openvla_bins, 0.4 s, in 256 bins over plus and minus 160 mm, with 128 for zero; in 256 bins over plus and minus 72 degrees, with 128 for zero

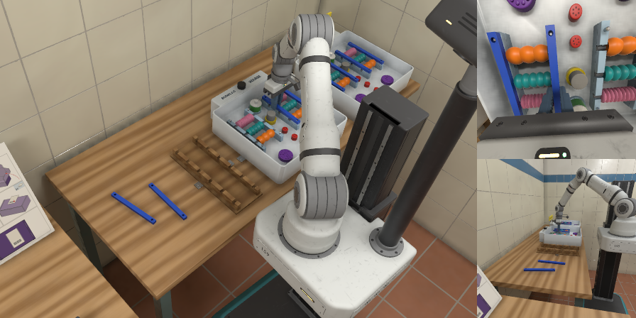R 135 -197 1758, -7 66 74, -71 49 -50, 13. Base. Camera 1255, 7 -66 -75

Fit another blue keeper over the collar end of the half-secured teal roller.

128 129 130 128 128 128 0 128 128 128
